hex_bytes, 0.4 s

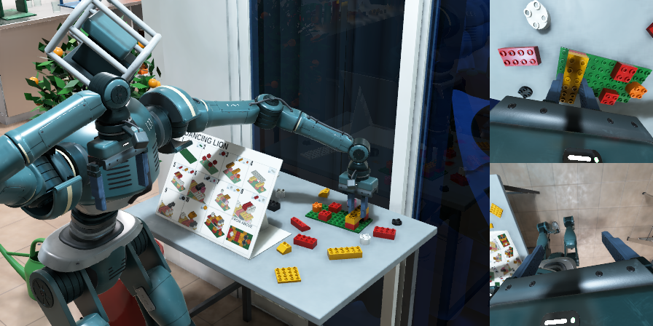R -257 552 1111, 1 100 0, -55 1 -84, 110. L 325 943 1717, 2 100 -1, -80 2 60, 30. Base. Camera 988, -1 41 91, 100 3 0

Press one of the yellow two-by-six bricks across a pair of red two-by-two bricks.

80080080080080080000080580678B800800800FFF800800800
